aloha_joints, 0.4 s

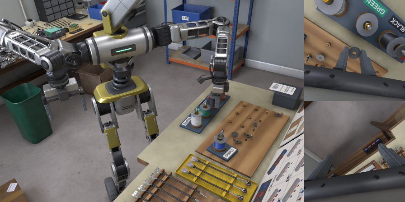R joints -13 127 21 118 -56 78 -145, 352 -305 291, 0 0 -100, 0 100 0, 110. L joints 103 81 -117 119 -96 77 -92, 350 358 102, 1 1 -100, -77 64 0, 27. Torso joints 419. Base. Camera 1229 -304 868, -77 29 -56, 39 92 -7
[1.795, 1.409, -2.038, 2.070, -1.669, 1.336, -1.603, 0.24, -0.231, 2.220, 0.371, 2.051, -0.969, 1.358, -2.528, 1.00, 0.419, 0.000, 0.000, 0.000]

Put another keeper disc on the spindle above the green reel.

[1.791, 1.492, -2.014, 2.299, -1.712, 1.395, -1.452, 0.00, -0.232, 2.221, 0.372, 2.050, -0.969, 1.357, -2.528, 1.00, 0.419, 0.000, 0.000, 0.000]
